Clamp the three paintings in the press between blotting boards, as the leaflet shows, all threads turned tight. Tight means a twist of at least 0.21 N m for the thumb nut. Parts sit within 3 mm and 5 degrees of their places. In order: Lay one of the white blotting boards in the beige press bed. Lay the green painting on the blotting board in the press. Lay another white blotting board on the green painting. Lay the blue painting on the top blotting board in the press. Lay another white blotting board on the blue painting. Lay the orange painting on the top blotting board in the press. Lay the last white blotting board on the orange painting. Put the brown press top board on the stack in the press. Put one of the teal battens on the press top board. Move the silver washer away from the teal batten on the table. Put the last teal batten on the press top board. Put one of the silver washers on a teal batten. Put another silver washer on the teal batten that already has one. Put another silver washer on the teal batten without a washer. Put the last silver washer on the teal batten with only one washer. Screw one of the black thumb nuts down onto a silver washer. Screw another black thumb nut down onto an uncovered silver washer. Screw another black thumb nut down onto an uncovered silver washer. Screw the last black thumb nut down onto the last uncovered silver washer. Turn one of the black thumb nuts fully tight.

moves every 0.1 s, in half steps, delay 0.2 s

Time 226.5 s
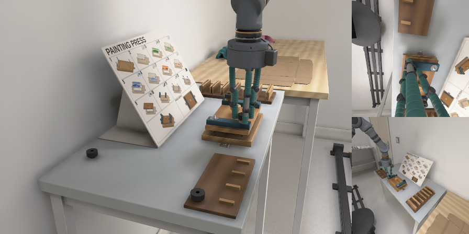C522 R545585458500600499416500446034e577465439

hold
R500500500500546500466
R500500500500592500500
R500500500500612500500
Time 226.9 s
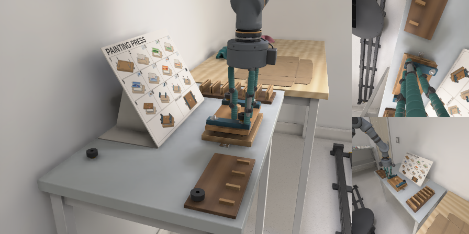C522 R545585458500600499420499440033e577465440

R500500500500612500500
R502500500500614500500
R502500500500614500500
R502500500498612500500
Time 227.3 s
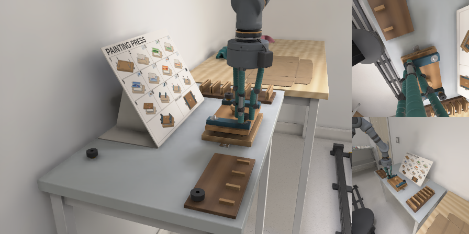C522 R545585458499600499401499517027e576464438

R502500500498612500500
R502500500500612500500
R502500500498614500500
R502500500498614500500
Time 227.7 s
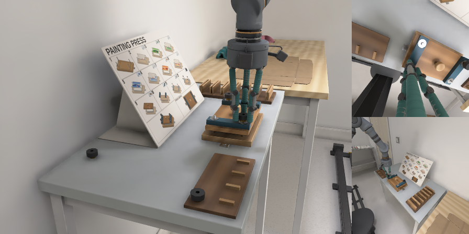C522 R545585458499600500446500584026e575464436

R502500500500612500500
R502500500500612500500
R502500498498612500500
R502500498498612500500
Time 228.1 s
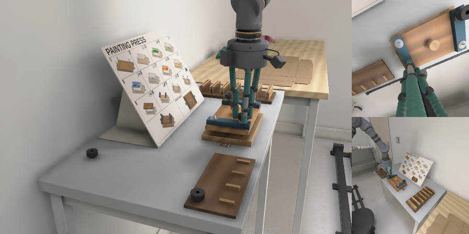C522 R545585458499600500526500597026e573464435

R502500498500614500500
R502500498500614500500
R502500498498612500500
R502500498500612502500
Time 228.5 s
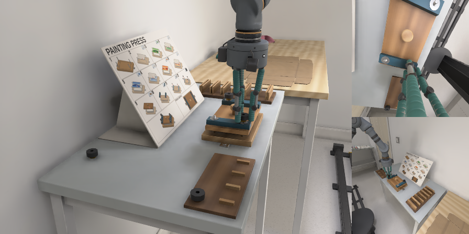C522 R545585458500600500584500554026e572465433

R502500498500612502500
R502500498498612500500
R500500498498614500500
R500500498498614500500
